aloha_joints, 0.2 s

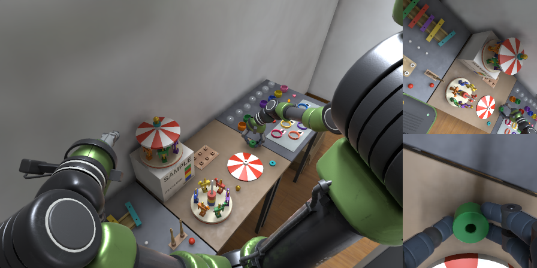R joints 25 13 50 45 -45 102, 514 -360 29, -1 0 -100, -90 -43 0, 22, tips 0 -21 145, 12 18 147, -12 19 147. L joints 51 12 135 86 -107 130, 437 367 562, 52 -27 -81, 44 -73 52, 126, tips 0 75 145, 12 -74 147, -12 -74 147. Torso joints 808. Base. Camera 123 457 934, 48 -53 -70, -75 -67 0
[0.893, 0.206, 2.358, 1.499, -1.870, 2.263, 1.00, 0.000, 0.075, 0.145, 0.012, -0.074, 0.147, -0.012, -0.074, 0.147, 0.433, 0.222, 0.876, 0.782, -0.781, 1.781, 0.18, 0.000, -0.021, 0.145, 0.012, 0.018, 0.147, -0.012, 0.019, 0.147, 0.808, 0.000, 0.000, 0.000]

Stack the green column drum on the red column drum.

[0.894, 0.206, 2.358, 1.500, -1.870, 2.262, 1.00, 0.000, 0.075, 0.145, 0.012, -0.074, 0.147, -0.012, -0.074, 0.147, 0.351, 0.172, 1.030, 0.673, -0.906, 1.938, 0.06, 0.000, -0.008, 0.141, 0.012, 0.009, 0.143, -0.012, 0.009, 0.143, 0.808, 0.000, 0.000, 0.000]
